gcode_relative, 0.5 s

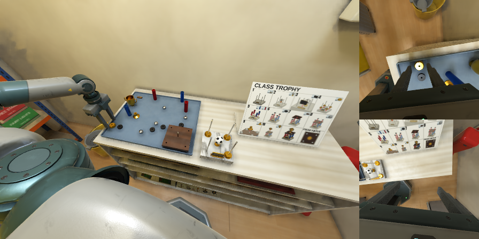R 527 -371 356, 0 0 -100, 0 -100 0, 128. L 336 624 46, 1 0 -100, 97 24 0, 52. Head 28 49. Camera 122 37 598, 58 31 -75, 47 -88 0

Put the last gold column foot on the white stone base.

T2 G91 G1 X0.0 Y0.0 Z-12.0 A0.0 B0.1 C0.5 S51.9
